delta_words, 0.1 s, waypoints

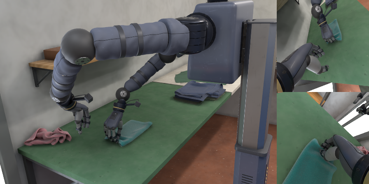R -139 631 1157, 5 100 6, -56 7 -82, 0, tips 18 48 120, 22 62 126, 4 57 124, -12 53 122, -27 55 109. L -259 485 1000, 0 100 0, -25 0 -97, 42, tips 15 -18 124, 21 -75 126, 4 -76 125, -12 -76 122, -27 -78 109. Base. Camera 647, -2 32 95, 100 5 0

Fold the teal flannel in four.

R right 7 up 23 away 10 tipaway 0t503528482i498472488m501490495r500500500l500500500 L up 1 away 1 tipaway 0 open 1t500500500i500501500m500500500r500500500l500500500 B500500500
